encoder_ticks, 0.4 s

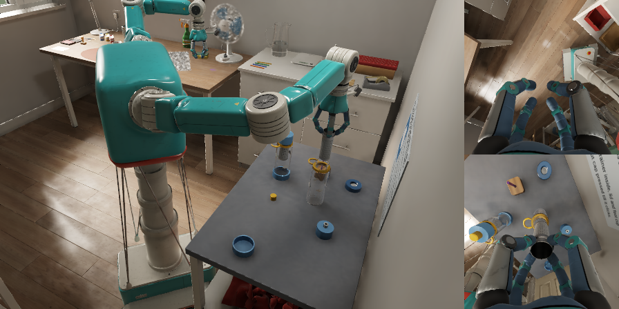R joints 86 67 -64 78 -84 101 -26, 530 -373 291, 3 -1 -100, -55 -84 -1, 29, tips 0 -21 123, 21 0 123, 0 22 122, -22 0 123. L joints 58 112 -50 117 -69 88 -30, 325 480 262, -1 0 -100, 57 -82 -1, 28, tips 0 21 123, 21 0 123, 0 -20 123, -20 0 123. Torso joints 464. Base. Camera -20 -1099 810, 26 77 -58, 95 -31 1
3028,2811,1318,2937,1094,3202,1749,29,0,-21,123,21,0,123,0,22,122,-22,0,123,2706,3317,1474,3383,1259,3048,1702,28,0,21,123,21,0,123,0,-20,123,-20,0,123,464,0,0,2048

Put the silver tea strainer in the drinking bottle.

2987,2858,1326,3063,1061,3127,1815,14,0,-15,120,10,0,119,0,12,118,-11,0,119,2706,3317,1474,3382,1258,3048,1702,28,0,20,123,21,0,123,0,-21,123,-21,0,123,464,0,0,2048
